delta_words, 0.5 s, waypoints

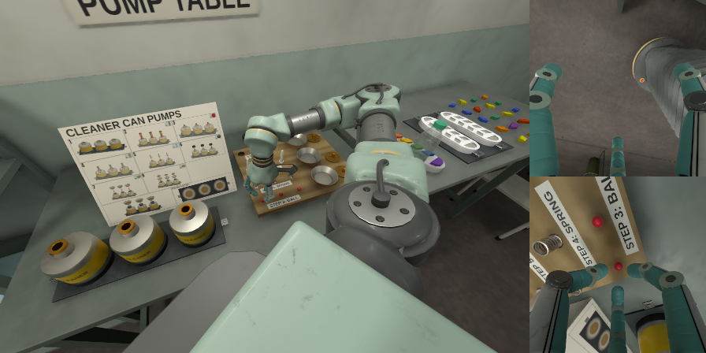R -6 519 393, 0 100 0, -53 0 -85, 29, tips 0 -23 146, 19 11 147, -20 11 147. L -458 378 -196, 0 100 0, 35 0 94, 142, tips 0 82 147, 71 -41 147, -71 -41 147. Base. Head -50 48. Camera 566, 0 74 67, 100 0 0

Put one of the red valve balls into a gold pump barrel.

R left 2 down 2 near 1 tipaway 0 open 1t500500500i500500500m500500500 L right 0 tipaway 0 B499500500
